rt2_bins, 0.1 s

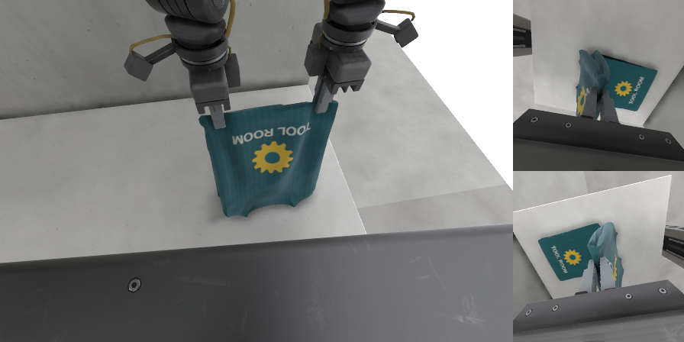R 422 -152 1138, -1 0 -100, -99 -12 1, 8. L 398 45 1137, -1 0 -100, 99 12 -1, 8. Base. Camera 123 -5 1441, 46 -4 -89, -7 -100 0

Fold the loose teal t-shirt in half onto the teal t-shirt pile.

0 127 128 128 128 128 128 236 127 128 128 128 128 128 238 131 128 128
